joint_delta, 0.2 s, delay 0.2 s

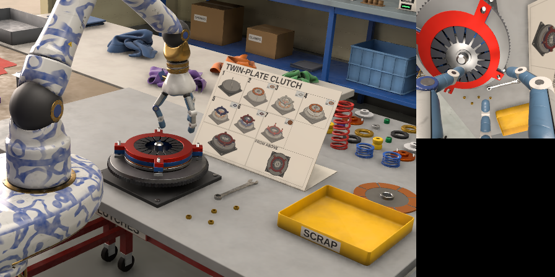R joints -20 32 -19 101 8 46 44, 544 23 172, 6 -7 -100, 70 -71 9, 85, tips 0 -51 146, 43 25 147, -43 25 147. Torso joints 594. Base. Camera -721 -1141 822, 71 60 -37, 66 -75 6

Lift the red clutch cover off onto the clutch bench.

R517526507491507483483501t500500500i501501500m499500500 B500500500
